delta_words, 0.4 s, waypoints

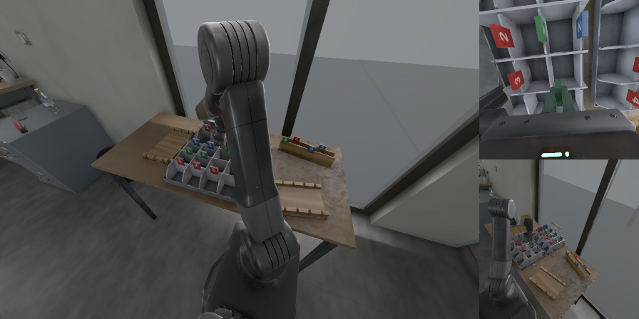R -72 540 593, 1 100 1, 33 -1 94, 10. Base. Head 19 46. Camera 690, 0 72 69, 100 0 0

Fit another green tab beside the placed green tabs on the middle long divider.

R left 28 down 20 near 17 ccw 1 close 10 E500500
